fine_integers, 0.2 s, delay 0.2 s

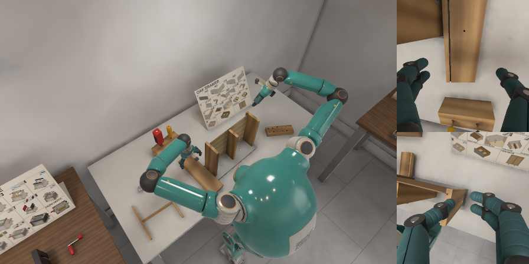R 421 -326 338, 28 23 -93, 33 -94 -13, 24, tips 0 -21 146, 12 20 146, -12 20 146. L 453 125 125, 1 -15 -99, -7 99 -15, 110, tips 0 64 146, 12 -63 146, -12 -63 146. Base. Camera -181 536 1403, 48 -36 -80, -61 -79 -2
42097,-32578,33765,-28832,-4520,-4693,2371,0,-2104,14555,1152,1982,14639,-1151,1973,14631,45301,12547,12539,-1072,31223,-2336,10975,0,6391,14579,1152,-6287,14648,-1152,-6302,14650,0,0,0

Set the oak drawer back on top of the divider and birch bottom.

42093,-32562,33766,-28829,-4520,-4685,2411,0,-2182,14486,1152,2061,14665,-1152,2047,14645,45487,11648,6708,-1079,31185,-2358,11022,0,6360,14577,1151,-6344,14703,-1152,-6280,14708,-6,14,0
